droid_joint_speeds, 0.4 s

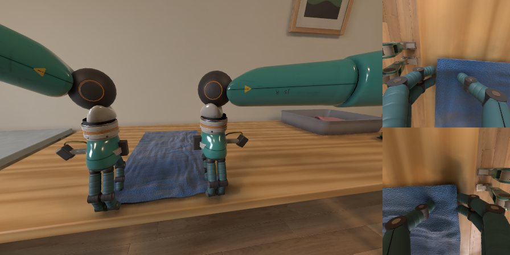R joints 75 42 -66 93 -108 86 65, 483 -107 19, 2 -1 -100, -100 0 -2, 37, tips 0 -28 145, 12 26 147, -12 27 147. L joints 98 47 -100 95 -89 62 68, 477 124 19, 2 0 -100, 100 0 2, 38, tips 0 28 146, 12 -27 147, -12 -27 147. Torso joints 466. Base. Head -9 17. Camera 200 -14 261, 94 -14 -30, -15 -99 0

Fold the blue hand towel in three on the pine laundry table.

[0.00, -0.01, 0.00, -0.02, -0.01, -0.01, -0.01, 0.70, 0.000, 0.005, 0.001, 0.000, -0.007, -0.001, 0.000, -0.006, -0.001, -0.01, -0.01, 0.00, -0.01, 0.00, 0.00, 0.00, 0.71, 0.000, -0.009, 0.001, 0.000, 0.006, -0.001, 0.000, 0.008, -0.001, 0.000, 0.000, 0.000, 0.000, 0.00, 0.00]
